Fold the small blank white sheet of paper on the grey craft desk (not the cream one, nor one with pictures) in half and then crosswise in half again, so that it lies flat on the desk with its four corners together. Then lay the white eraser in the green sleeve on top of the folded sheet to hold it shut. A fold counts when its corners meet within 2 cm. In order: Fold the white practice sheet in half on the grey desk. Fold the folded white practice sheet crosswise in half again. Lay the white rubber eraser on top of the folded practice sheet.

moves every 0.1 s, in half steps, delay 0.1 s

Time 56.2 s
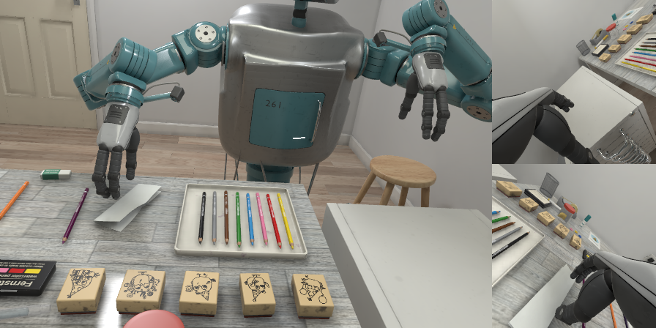C525 R450584396500600499486499401057t515511625i521582625m505584625e413563476 L590554428500600500494500600096t515512623i521394624m504394625e648546465

R500526500
R502524499
R500522500
R500520500
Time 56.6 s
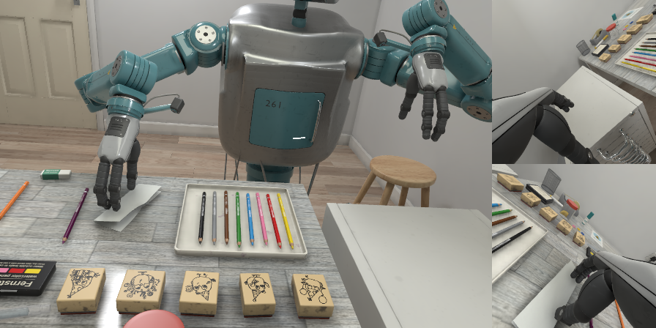C525 R450590396500600499486499401060t515510625i521584625m505584625e413565478 L590554428500600500494500600096t515512623i521394624m504394625e648546465

R500518500
R500518500
R500518500
R501520502m499501500
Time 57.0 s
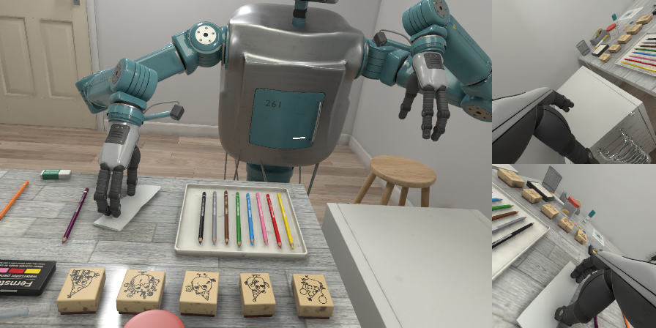C525 R450592396500600498486498401060t515509625i521584625m504584625e413566478 L590554428500600500494500600096t515512623i521394624m504394625e648546465

hold
hold
R500510500t501500500
R500500500m500501501
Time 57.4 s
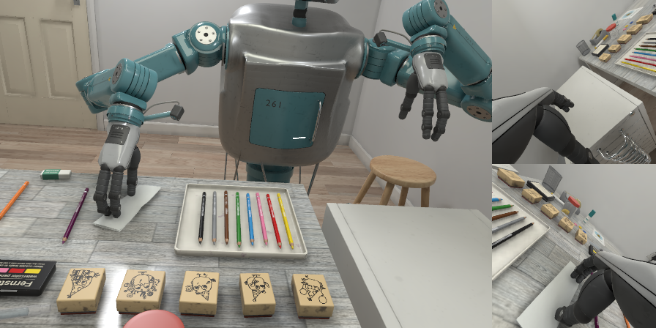C525 R450592396500600499486499401060t515509624i521584625m504584625e413566478 L590554428500600500494500600096t515512623i521394624m504394625e648546465

R500492500
R501484502m500502501
R501480502
R500478500m500500499
